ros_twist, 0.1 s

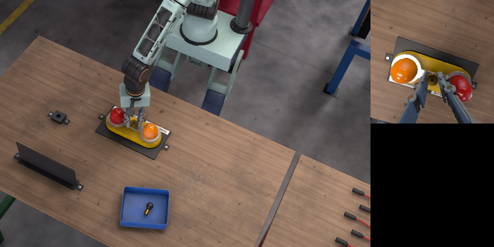R 502 -34 71, 0 0 -100, 54 -84 0, 25. Camera 1472 436 1646, -55 -16 -82, -42 90 10

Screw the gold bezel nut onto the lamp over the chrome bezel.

twist: {linear: {x: 0.000, y: 0.000, z: 0.000}, angular: {x: 0.00, y: 0.00, z: -1.85}}
gripper: {position: 0.012}
